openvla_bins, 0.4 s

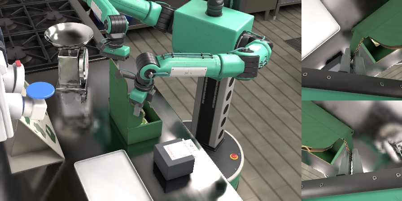R -152 -112 1683, -8 87 48, -93 -25 29, 4. L -47 39 1494, -17 73 66, 38 -57 73, 7. Base. Camera 1115, 5 -80 -60

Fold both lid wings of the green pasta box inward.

128 128 128 127 128 128 0 127 128 128 128 128 128 4 128 128 128
